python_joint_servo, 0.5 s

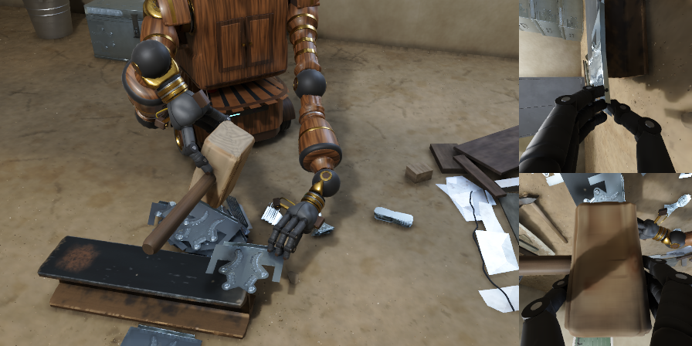R joints 60 21 79 42 -110 -124, 726 -313 441, 45 37 -81, -68 73 -4, 90, tips 0 -53 145, 23 55 146, 0 55 146, -23 55 147. L joints 53 -19 16 70 -39 -96, 758 -181 134, 46 -82 -34, -18 29 -94, 0, tips 0 11 144, 23 -5 146, 0 -4 146, -23 -3 145. Torso joints 23. Camera 1569 -591 1004, -75 33 -57, 42 91 -2
right.servo_j([1.041, 0.365, 1.371, 0.740, -1.917, -2.172])
right.gripper.move(0.090)
right.move_thumb(0.000, -0.053, 0.145)
right.move_index(0.023, 0.055, 0.146)
right.move_middle(0.000, 0.055, 0.146)
right.move_ring(-0.023, 0.055, 0.147)
left.servo_j([0.919, -0.331, 0.283, 1.222, -0.684, -1.673])
left.gripper.move(0.000)
left.move_thumb(0.000, 0.011, 0.144)
left.move_index(0.023, -0.005, 0.146)
left.move_middle(0.000, -0.004, 0.146)
left.move_ring(-0.023, -0.003, 0.145)
torso.move(0.023)

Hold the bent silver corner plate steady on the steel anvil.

right.servo_j([1.044, 0.366, 1.378, 0.739, -1.920, -2.171])
right.gripper.move(0.075)
right.move_thumb(0.000, -0.021, 0.142)
right.move_index(0.023, 0.034, 0.146)
right.move_middle(0.000, 0.034, 0.147)
right.move_ring(-0.023, 0.037, 0.148)
left.servo_j([0.932, -0.332, 0.262, 1.227, -0.666, -1.684])
left.move_thumb(0.000, -0.005, 0.136)
left.move_index(0.023, 0.003, 0.143)
left.move_middle(0.000, 0.004, 0.143)
left.move_ring(-0.023, 0.003, 0.141)
